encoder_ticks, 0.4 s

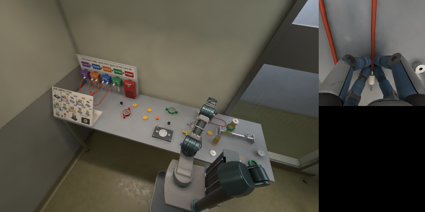R joints 94 13 48 74 -4 58 -142, -86 -626 20, 4 -1 -100, 80 60 2, 12, tips 0 -14 159, 18 0 159, 0 17 160, -15 0 160. Torso joints 594. Base. Camera 217 354 1183, 10 -66 -75, -97 -22 6
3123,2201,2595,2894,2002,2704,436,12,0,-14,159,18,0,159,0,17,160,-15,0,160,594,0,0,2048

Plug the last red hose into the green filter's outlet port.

3122,2201,2600,2897,2000,2696,437,0,0,14,142,-20,0,133,0,-23,132,24,0,131,593,0,0,2048
